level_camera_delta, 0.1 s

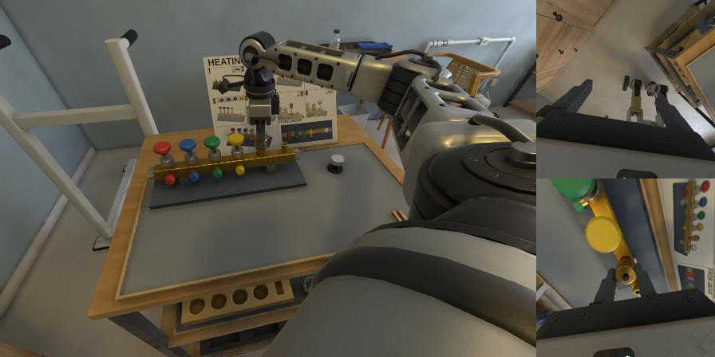R -19 337 507, 0 100 0, -3 0 100, 33. L -425 197 -60, 0 100 0, 69 0 73, 110. Base. Head -47 43. Camera 1270, 0 69 73, 100 0 0

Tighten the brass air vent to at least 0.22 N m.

R500500501500501500494 L500500500
